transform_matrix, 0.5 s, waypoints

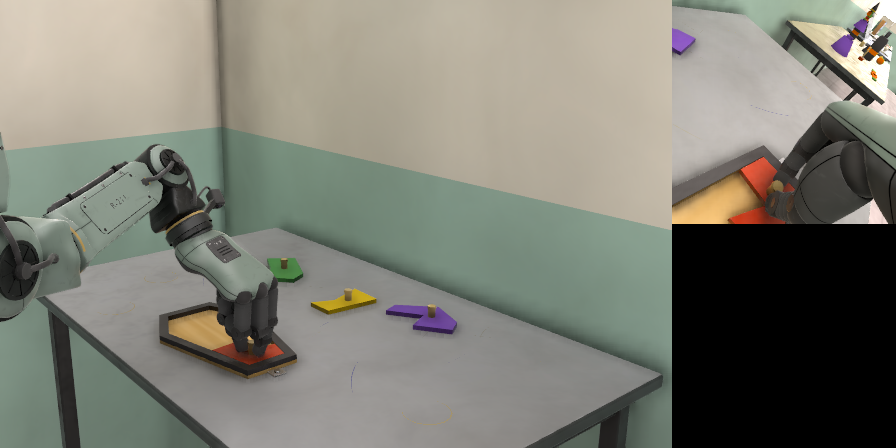R 483 -4 32, 8 -2 -100, 2 -100 2, 1, tips 20 41 149, 22 69 151, 8 53 80, -14 50 70. Camera -254 -688 483, 78 57 -27, 59 -81 0
matrix: 0.997 0.018 0.081 0.483 0.020 -1.000 -0.017 -0.004 0.080 0.019 -0.997 0.032; gripper: 0.001; thumb: 0.020 0.041 0.149; index: 0.022 0.069 0.151; middle: 0.008 0.053 0.080; ring: -0.014 0.050 0.070

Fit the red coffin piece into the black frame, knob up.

matrix: 0.997 0.019 0.075 0.483 0.020 -1.000 -0.018 -0.003 0.075 0.020 -0.997 0.037; gripper: 0.016; thumb: 0.020 0.030 0.148; index: 0.020 0.081 0.149; middle: 0.008 0.053 0.083; ring: -0.014 0.049 0.074
